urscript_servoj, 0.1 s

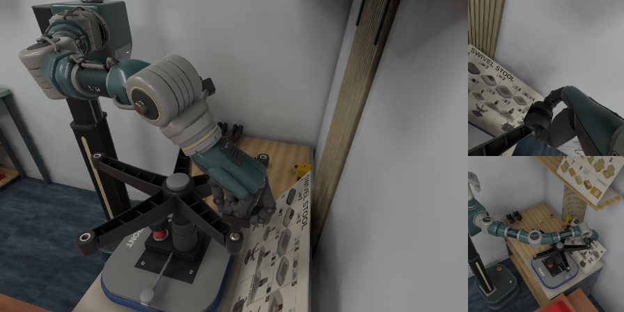R joints 87 66 -74 37 90 -63 -21, 585 -656 1114, -3 -1 -100, 98 -19 -2, 40, tips 16 19 124, 24 74 125, 6 74 125, -11 43 56, -22 41 51. Torso joints 784. Base. Camera 592 -955 1429, -5 82 -57, 100 7 2
servoj([1.5126, 1.1548, -1.2870, 0.6528, 1.5690, -1.0948, -0.3706])
rq_move(150)
set_thumb([0.016, 0.019, 0.124])
set_index([0.024, 0.074, 0.125])
set_middle([0.006, 0.074, 0.125])
set_ring([-0.011, 0.043, 0.056])
set_little([-0.022, 0.041, 0.051])
set_torso([0.784])
set_base([0.000, 0.000, 0.0000])

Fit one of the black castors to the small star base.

servoj([1.5031, 1.1556, -1.2843, 0.6524, 1.5733, -1.0888, -0.3731])
rq_move(189)
set_thumb([0.020, 0.059, 0.109])
set_index([0.022, 0.053, 0.119])
set_middle([0.005, 0.055, 0.119])
set_base([0.000, 0.000, 0.0002])
